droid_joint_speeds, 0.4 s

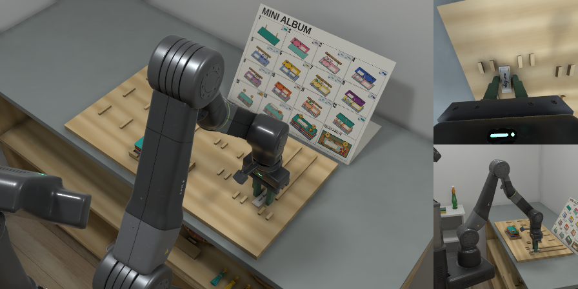R joints 12 36 102 0 43 10, 454 -154 31, 0 0 -100, 39 92 0, 30. Torso joints 415. Camera -380 -340 1145, 63 24 -74, 35 -94 0

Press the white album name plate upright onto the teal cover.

[0.00, -0.01, 0.00, 0.00, 0.02, 0.00, 0.90, 0.000]
